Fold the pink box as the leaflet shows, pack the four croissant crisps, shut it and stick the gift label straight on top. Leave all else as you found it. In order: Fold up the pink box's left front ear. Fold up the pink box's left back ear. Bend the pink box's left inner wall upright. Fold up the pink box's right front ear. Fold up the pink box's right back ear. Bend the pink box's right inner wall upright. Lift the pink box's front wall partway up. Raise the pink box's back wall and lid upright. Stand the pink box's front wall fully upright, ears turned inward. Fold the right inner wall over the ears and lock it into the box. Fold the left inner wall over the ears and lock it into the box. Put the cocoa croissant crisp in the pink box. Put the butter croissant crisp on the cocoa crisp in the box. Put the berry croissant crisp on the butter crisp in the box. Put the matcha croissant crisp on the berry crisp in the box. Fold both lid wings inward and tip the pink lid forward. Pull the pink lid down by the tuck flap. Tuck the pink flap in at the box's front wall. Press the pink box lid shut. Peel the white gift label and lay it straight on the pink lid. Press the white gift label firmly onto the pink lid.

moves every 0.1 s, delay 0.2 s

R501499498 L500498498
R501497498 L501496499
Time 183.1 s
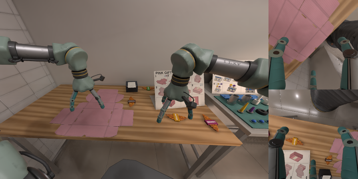C532 R538576322500600500408500539142t500418647i571541647m429541647e594526279 L437576340500600500592500461142t500582647i571459647m429459647e385507293

R500491498e499493501 L501491499e502492502
R500483499e499485501 L501483499e502484503
R500474499e499476501 L500474498e501476502
R500468498e498471501 L500467498e502471501
R501467498e498471500 L500467498e502470501
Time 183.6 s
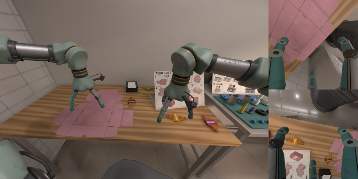C532 R538575322500600500408500539142t500418647i571541647m429541647e593526279 L437576340500600500592500461142t500582647i571459647m429459647e385507293

R501468498e498471500 L501468498e503471501
R501473499e499475501 L501473498e502474502
R501475499e499476501 L501474499e502475503
R500474499e499476501 L500474499e502475503
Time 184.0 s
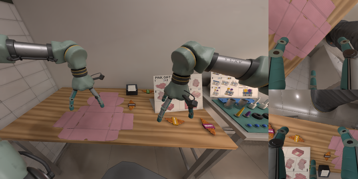C532 R538574322500600500408500539142t500418647i571541647m429541647e593525279 L437575340500600500592500461142t500582647i571459647m429459647e385506292

R500473499e499475501 L500473499e502474503
R500472498e499475501 L500472498e501474502
R501473498e499475501 L501472498e501474503
R501476498e500477502 L501476498e501475504
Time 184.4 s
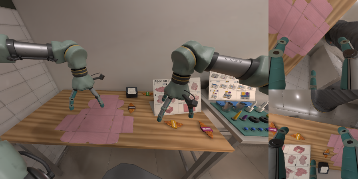C532 R538574322500600500408500539142t500418647i571541647m429541647e593525278 L437575340500600500592500461142t500582647i571459647m429459647e385506292

R501483498e501482502 L501483498e501480505
hold
hold
L500498499
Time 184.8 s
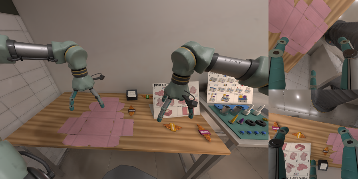C532 R539574322500600500408500539142t500418647i571541647m429541647e593524279 L437575340500600500592500461142t500582647i571459647m429459647e385506293

hold
hold
hold
hold
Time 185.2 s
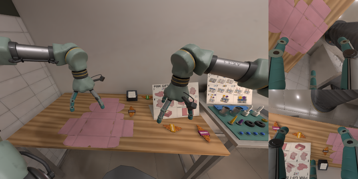C532 R539576322500600500408500539142t500418647i571541647m429541647e594526279 L437577340500600500592500461142t500582647i571459647m429459647e385507293

hold
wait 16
R501509508500493500500t500502500i498499500m502499500 L501496498t500497500i498501500m502501500
R502520518500485500500t500511500i491495500m509495500 L501495498t500489500i490506500m510506500
R502530526500479500500t500512500i490494500m510494500 Lt500488500i490506500m510506500
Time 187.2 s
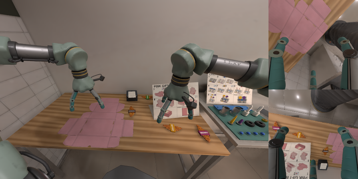C532 R538576322500600500408500539142t500418647i571541647m429541647e594526279 L437576340500600500592500461142t500582647i571459647m429459647e385507293

R503532529501478500500t500510500i491495500m509495500 L500497499t500490500i490506500m510506500
R502532528501477500500t500507499i491495499m509495499 Lt500493500i491505500m509505500
R503532528501477500500t500506500i491495500m509495500 Lt500494500i490505500m510505500
R502531527501477500500t500505500i491495500m509495500 Lt500495500i490505500m510505500
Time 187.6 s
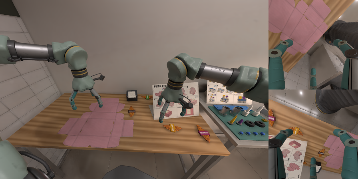C532 R539585330500600499401500517122t500431647i560535647m440535647e591530282 L437575340500600500592500461121t500569647i559466647m441466647e385507292

R503531527501478500500t500506500i490494500m510494500 Lt500494500i491506500m509506500
R502532528501478500500t500507500i490494500m510494500 L501498498t500493500i490506500m510506500
R502532528501478500500t500508500i490494500m510494500 Lt500492500i490506500m510506500
R502532528501477500500t500508500i490494498m510494498 Lt500492500i490506498m510506498
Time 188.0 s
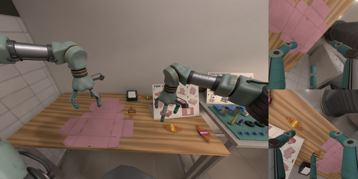C532 R540596340500600500400500490100t500438647i548528647m452528647e587537286 L437575340500600500592500461099t500562647i548472647m452472647e385507292

R503531528501477500500t500508500i490494494m510494494 Lt500492499i490506493m510506493
R503531527501477500500t500508500i490494490m510494490 Lt500492499i490506489m510506489
R503529526501479500500t500508500i489494488m511494488 Lt500492500i490506488m510506488
R502521518501485500500t500512494i496498494m504498494 Lt500488494i496502494m504502494
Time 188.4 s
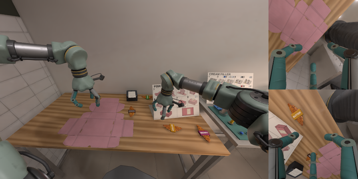C532 R541608350500600500406500465073t500448647i536520643m464520643e580543290 L437575340500600500592500461072t500552646i535480643m465480643e385506292

Rt500512491i496498495m504498495 Lt500488491i497502496m503502496
Rt500512489 Lt500488488
Rt500510493i496498497m504498497 Lt500490494i496502497m504502497
R501498497500500500500t500512498i488493493m512493493 Lt500489499i487507493m513507493
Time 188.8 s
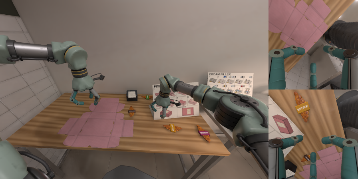C532 R541615356500600500414500450052t500462640i528516634m472516634e574549293 L437575340500600500592500461052t500537640i528484634m472484634e385506292

Rt500499501i501500500m499500500 Lt500501502i499500500m501500500
Rt500499497i502501501m498501501 Lt500501497i502499501m498499501
Rt500496498i506503503m494503503 Lt500504497i507496503m493496503
Rt500500498 Lt500500496
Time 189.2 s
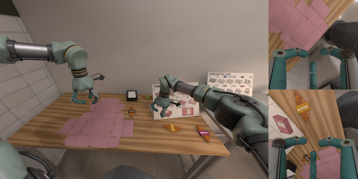C532 R541615356500600500414500449038t500470637i522513630m478513630e574549293 L437575340500600500592500461037t500530637i522487630m478487630e385506292

Rt500500499 Li502499501m498499501
R501498497 L501497497
R501497497
L501497497
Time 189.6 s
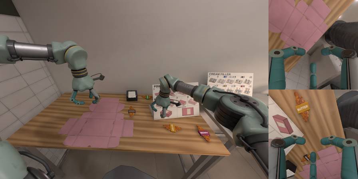C532 R541615356500600500414500449045t500469633i526515632m474515632e574549293 L437575340500600500592500461046t500531632i527484633m473484633e385506292

hold
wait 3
L499499499500498500500
L495499500501495499500
L490499502501490497500
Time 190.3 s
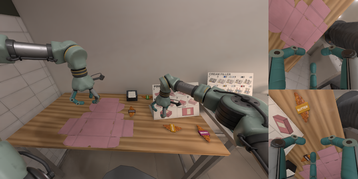C532 R541614356500600500414500450045t500469633i526515632m474515632e574549293 L437575339500600500592500461046t500531632i527484633m473484633e385506292

L485500504501484496500
L480501506501479495500
L476503508500474493500
R501499498 L472506509500469492500
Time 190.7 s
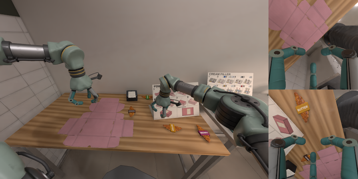C532 R541614356500600500414500450045t500469633i526515632m474515632e574549293 L435575340502600500595498468046t500531632i527484633m473484633e382508290

L470510509498465490500
L469515510497461489500
L469520510495459488500
L471527511492457487500
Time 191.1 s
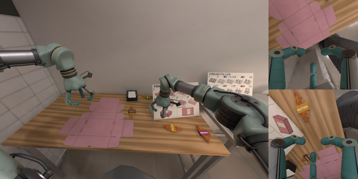C532 R541614356500600500414500450045t500469633i526515632m474515632e574549293 L426577344511599502599488503046t500531632i527484633m473484633e375517287

L475533511490456486500e482551499
L482539512487455485500e485557503
L491544513484455486500e490562509
L500548514481456486500e496563516
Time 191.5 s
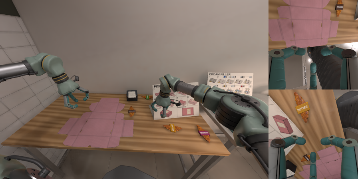C532 R541614356500600500414500450045t500469633i526515632m474515632e575549293 L416586348525597503583476551046t500531632i527484633m473484633e367531284

L512551516478457487500
L523552517476460489500e511564529
L535551519474463491500e520562535
L545547520473466494500e528556540
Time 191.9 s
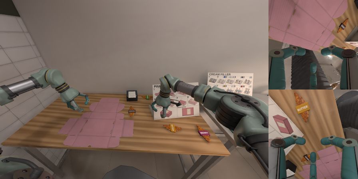C532 R541614356500600500414500450045t500469633i526515632m474515632e575549293 L415601354541591501542481589046t500531632i527484633m473484633e365551287

L555541522473468497500e536548545
L562535522474471500500e542537548
L567528522475473504500e548528550
L568520521477475507500e552518550
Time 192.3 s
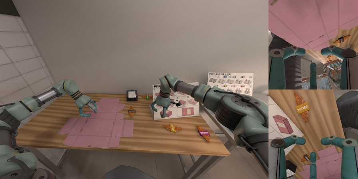C532 R542614356500600500414500450045t500469633i526515632m474515632e575549293 L427616359549587493505505600046t500531632i527484633m473484633e373570299

L568512521480477510500e556508550
L566505520483478513500e557499546
L563499519486479515500e558491543
L558493518490480516500e557485539
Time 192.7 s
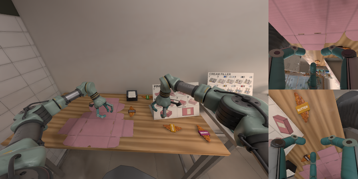C532 R541614356500600500414500450045t500469633i526515632m474515632e575549293 L451627367549586482471535589046t500531632i527484633m473484633e389577315

L552488518493481517500e556480534
L545485517496481517500e552475529
L539483516499482517500e549473524
L532481515501483516500e546474520
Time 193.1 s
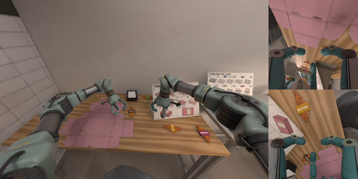C532 R541614356500600500414500450045t500469633i526515632m474515632e574549293 L471626374537591480445539574046t500531632i527484633m473484633e407573328

L527480514503485514500e543475517
L522480513503486512500e537477512
L518482511504488510500e531478509
L513485509504490509500
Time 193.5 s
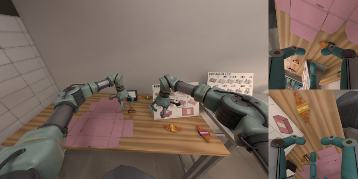C532 R541614356500600500414500450045t500469633i526515632m474515632e574549293 L482621380523596485425527560046t500531632i527484633m473484633e421564335

L509487506504492507500
L506490503
hold
hold
